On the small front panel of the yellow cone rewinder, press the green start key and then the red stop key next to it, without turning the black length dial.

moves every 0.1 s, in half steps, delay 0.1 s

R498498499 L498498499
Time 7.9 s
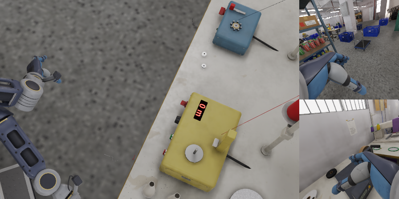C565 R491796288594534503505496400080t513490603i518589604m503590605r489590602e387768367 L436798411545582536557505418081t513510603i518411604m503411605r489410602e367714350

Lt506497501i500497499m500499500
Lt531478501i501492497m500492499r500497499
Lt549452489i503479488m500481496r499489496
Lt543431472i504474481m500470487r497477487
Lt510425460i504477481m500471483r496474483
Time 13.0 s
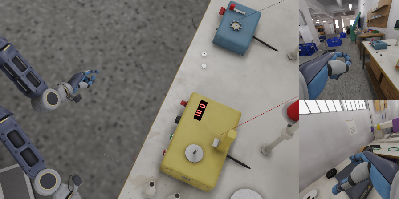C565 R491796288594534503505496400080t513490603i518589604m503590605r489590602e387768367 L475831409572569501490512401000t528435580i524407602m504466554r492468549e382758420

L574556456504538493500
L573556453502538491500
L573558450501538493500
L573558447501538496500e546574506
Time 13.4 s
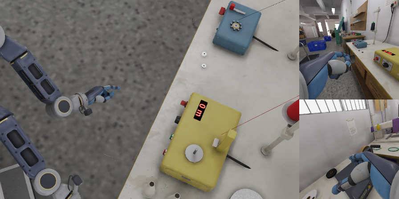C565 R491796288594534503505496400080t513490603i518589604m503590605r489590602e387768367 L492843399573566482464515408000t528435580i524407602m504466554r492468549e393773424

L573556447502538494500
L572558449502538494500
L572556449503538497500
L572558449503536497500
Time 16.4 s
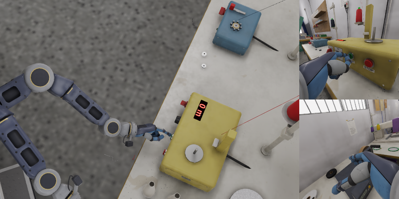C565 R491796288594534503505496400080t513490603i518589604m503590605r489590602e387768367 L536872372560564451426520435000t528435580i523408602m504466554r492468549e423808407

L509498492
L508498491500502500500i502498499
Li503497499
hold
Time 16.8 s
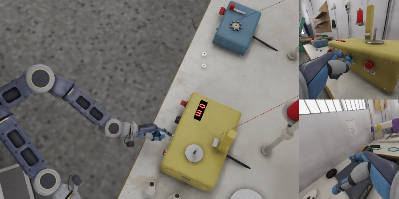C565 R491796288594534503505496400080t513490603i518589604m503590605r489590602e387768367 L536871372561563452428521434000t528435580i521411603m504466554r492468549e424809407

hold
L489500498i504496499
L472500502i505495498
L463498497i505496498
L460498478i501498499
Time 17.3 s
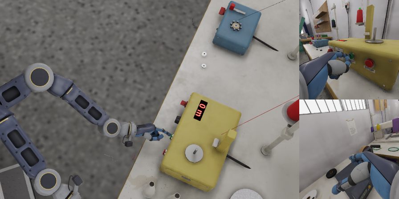C565 R491796288594534503505496400080t513490603i518589604m503590605r489590602e387768367 L533872372560563452427520435000t528435580i525407602m504466554r492468549e421808410

L463498454i499501501
R497498497 L468498440i498502501
L479498439
L493498451
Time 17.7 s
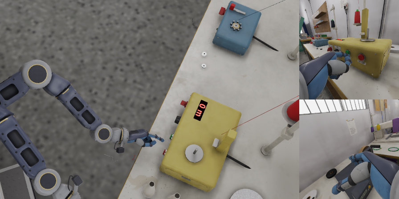C565 R491796288594534503505496400080t513490603i518589604m503590605r489590602e387768367 L526872362560563451426520435000t528435580i525407602m504466554r492468549e422806409

L505498464
L514498478
L516498488
L512498492
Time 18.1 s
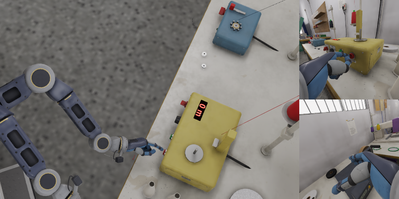C565 R491796288594534503505496400080t513490603i518589604m503590605r489590602e387768367 L528872356560563451426520435000t528435580i524408602m504466554r492468549e425806405

hold
L502500494
hold
hold
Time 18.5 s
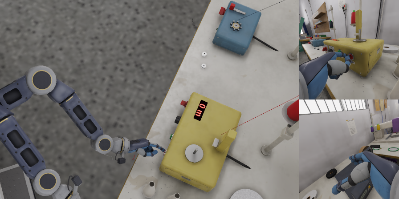C565 R491796288594534503505496400080t513490603i518589604m503590605r489590602e387768367 L528871356561563452427520435000t528435580i523409602m504466554r492468549e426806405

L485498502
L464492511i501498500
R497498500 L436474521i501499500e458476548
L417456525
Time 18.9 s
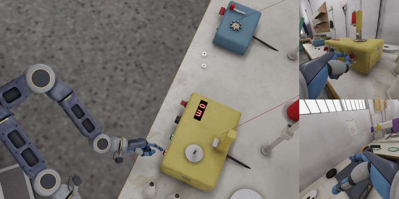C565 R491796288594534503505496400080t513490603i518589604m503590605r489590602e387768367 L523870357560563451427520435000t528435580i524407602m504466554r492468549e421804410

L411438523i500501500
L418430518
L437442511
L461458505
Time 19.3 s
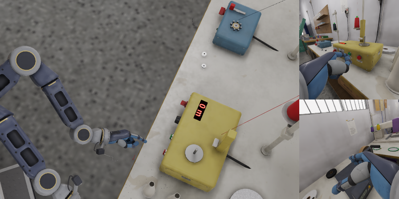C565 R491796288594534503505496400080t513490603i518589604m503590605r489590602e387768367 L506858362560563451427520435000t528435580i524408602m504466554r492468549e410791419

L480478501
hold
hold
hold
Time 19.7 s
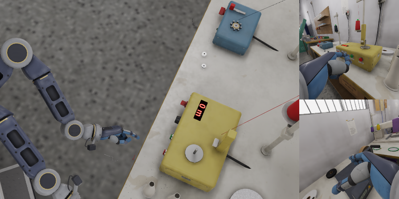C565 R491796288594534503505496400080t513490603i518589604m503590605r489590602e387768367 L502854362560563451426520435000t528435580i524408602m504466554r492468549e408788420

hold
hold
L500498497
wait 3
Lt500501501i499500500
Lt499513514i498501501m500502510r500502504
Lt495536525i496502502m500492535r500502523
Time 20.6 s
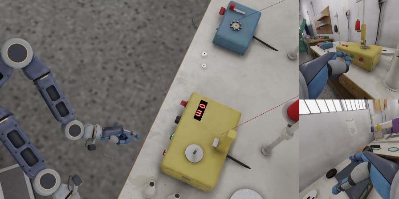C565 R491796288594534503505496400080t513490603i518589604m503590605r489590602e387768367 L502854362560563451426520435000t528435580i524408602m504466554r492468549e408788420

Lt489557524i495503502m499465548r499483547
Lt489555513i495503501m499445539r498452548
Lt489543501m499452518r498446530
Lt493526496
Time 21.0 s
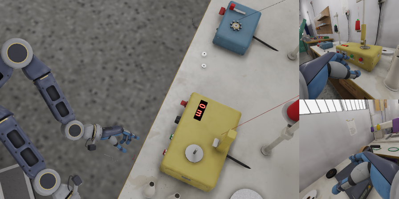C565 R491796288594534503505496400080t513490603i518589604m503590605r489590602e387768367 L502854362560563451426520435060t518492607i518411604m504428605r490442602e408788420

Lm500490499r500484499
Lt499506498r500489498
hold
hold
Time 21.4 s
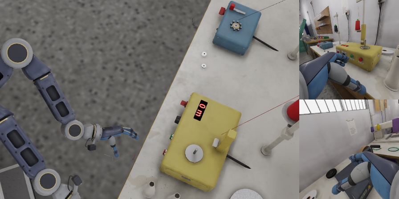C565 R491796288594534503505496400080t513490603i518589604m503590605r489590602e387768367 L502854362560563451426520435081t513510603i517411604m503411605r490413603e408788420

hold
hold
hold
hold
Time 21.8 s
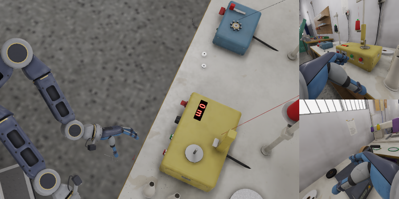C565 R491796288594534503505496400080t513490603i518589604m503590605r489590602e387768367 L502854362560563451426520435081t513510603i517411604m503411605r490410602e408788420

hold
hold
hold
hold
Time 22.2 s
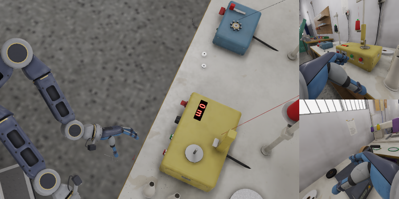C565 R491796288594534503505496400080t513490603i518589604m503590605r489590602e387768367 L502854362560563451426520435081t513510603i517411604m503411605r490410602e408788420

hold
hold
hold
hold
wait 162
done
